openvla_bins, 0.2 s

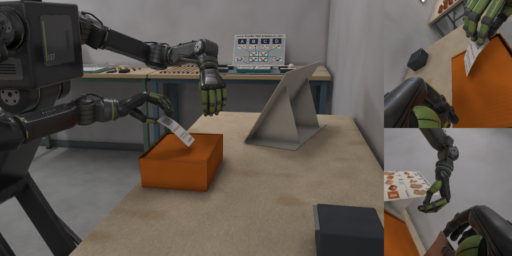R -83 -22 1164, 81 55 21, 49 -82 29, 14, tips 12 45 122, 22 74 126, 5 76 124, -13 73 122, -27 69 109. L 50 -50 1284, 4 99 16, -10 -16 98, 0, tips 15 -59 118, 22 -46 123, 5 -48 124, -13 -51 122, -27 -53 109. Base. Camera 434, -2 -97 -25

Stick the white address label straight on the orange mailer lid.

144 126 138 128 133 130 38 128 128 128 128 128 128 128 128 128 128 128 128 128 128 128 128 128 128 128 128 128 0 128 128 128 128 128 128 128 128 128 128 128 128 128 128 128 128 128 128
